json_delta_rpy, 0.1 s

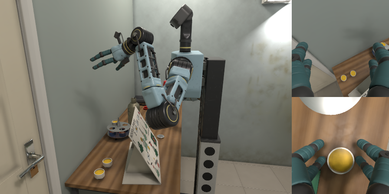R 159 -519 41, 8 -42 -91, -98 -19 0, 58, tips 19 -37 131, 19 37 131, -19 38 131, -19 -38 131. L 395 301 583, 81 -31 -50, -44 -89 -16, 112, tips 19 66 131, 19 -66 131, -19 -66 131, -19 66 131. Base. Camera 61 1133 684, 18 -94 -28, -98 -18 -1

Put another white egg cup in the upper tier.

{"right": {"grip": 0.34, "thumb": {"thumb_x": 0.0, "thumb_y": 3.3, "thumb_z": 0.1}, "index": {"index_x": 0.0, "index_y": -3.4, "index_z": 0.1}, "middle": {"middle_x": 0.0, "middle_y": -4.4, "middle_z": 0.1}, "ring": {"ring_x": 0.0, "ring_y": 4.4, "ring_z": 0.1}}}
